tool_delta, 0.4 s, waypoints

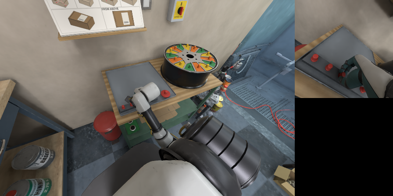R -26 532 380, 0 100 0, -42 0 91, 8, tips 15 35 124, 24 57 125, 6 57 125, -10 41 58, -21 40 53. Base. Head -40 49. Camera 1371, 4 79 61, 100 -5 0

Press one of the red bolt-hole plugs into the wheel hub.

R499500490500500500492t501511497i499495498m500495498r499501498l500502498 B500500500 E500500
